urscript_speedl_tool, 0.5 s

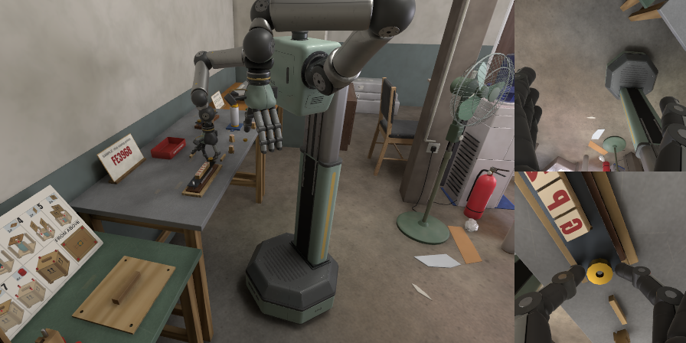R -240 691 1336, -1 100 0, -83 -1 55, 32, tips 0 -26 145, 23 102 129, 0 24 146, -23 102 130. L 2 326 762, 0 100 0, -45 0 89, 126, tips 0 76 145, 23 -74 147, 0 -74 147, -23 -74 147. Base. Camera 757, 0 50 87, 100 0 0

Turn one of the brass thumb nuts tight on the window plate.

speedl(in_tool([-0.002, 0.001, 0.001, 0.00, 0.00, 0.00]), a=5) # right
rq_move(206) # right
set_thumb([0.000, 0.011, 0.000]) # right
set_index([0.000, 0.000, 0.000]) # right
set_middle([0.000, -0.008, 0.000]) # right
set_ring([0.000, 0.000, 0.000]) # right
speedl(in_tool([0.000, 0.000, 0.000, 0.00, 0.00, 0.00]), a=5) # left
rq_move(0) # left
set_thumb([0.000, 0.000, 0.000]) # left
set_index([0.000, 0.000, 0.000]) # left
set_middle([0.000, 0.000, 0.000]) # left
set_ring([0.000, 0.000, 0.000]) # left
set_base([0.000, 0.000, 0.000])
